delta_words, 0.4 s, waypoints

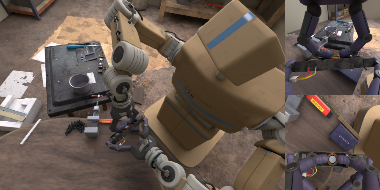R 1 532 214, 13 98 -16, 75 1 66, 15, tips 0 -16 130, 0 15 131. L 2 535 203, -59 40 70, 76 0 65, 126, tips 0 88 137, 0 -85 138. Camera 1121, 10 82 57, 99 -13 0

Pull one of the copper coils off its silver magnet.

R left 1 up 2 away 1 tipaway 0 close 15t500502499i500497499 L right 0t500465512i500555510
